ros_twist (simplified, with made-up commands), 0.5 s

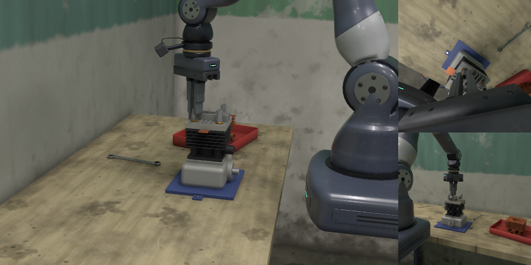R 440 -81 951, 0 0 -100, 78 -63 0, 11. Base. Camera 203 1101 1238, 18 -94 -27, -98 -20 3

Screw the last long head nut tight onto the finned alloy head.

twist: {linear: {x: 0.000, y: 0.000, z: 0.000}, angular: {x: 0.01, y: 0.00, z: -1.66}}
gripper: {position: 0.000}
cmd_vel: {linear: {x: 0.000, y: 0.000}, angular: {z: 0.000}}
